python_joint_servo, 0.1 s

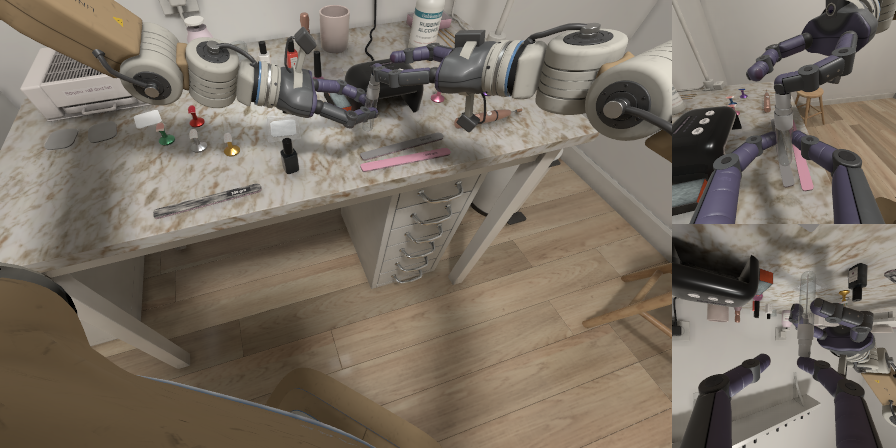R joints 98 -3 -98 51 -9 24 0, 563 184 169, 20 94 -27, -98 21 1, 30, tips 0 -24 146, 0 23 146. L joints -50 137 12 106 38 5 -170, 537 203 105, 57 -75 -32, -80 -61 0, 12, tips 0 15 145, 0 -14 146. Torso joints 311. Camera 113 36 409, 52 27 -81, 47 -88 0
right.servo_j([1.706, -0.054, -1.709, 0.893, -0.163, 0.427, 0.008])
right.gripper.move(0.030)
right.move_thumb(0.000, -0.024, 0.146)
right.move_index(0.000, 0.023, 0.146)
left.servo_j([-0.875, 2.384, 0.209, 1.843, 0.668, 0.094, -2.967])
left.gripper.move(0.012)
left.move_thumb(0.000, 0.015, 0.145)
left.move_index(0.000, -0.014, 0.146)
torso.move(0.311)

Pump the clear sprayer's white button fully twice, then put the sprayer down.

right.servo_j([1.685, -0.054, -1.716, 0.893, -0.154, 0.421, -0.007])
right.move_index(0.000, 0.023, 0.147)
left.servo_j([-0.873, 2.384, 0.209, 1.843, 0.670, 0.094, -2.966])
left.gripper.move(0.000)
left.move_thumb(0.000, -0.010, 0.132)
left.move_index(0.000, 0.022, 0.124)
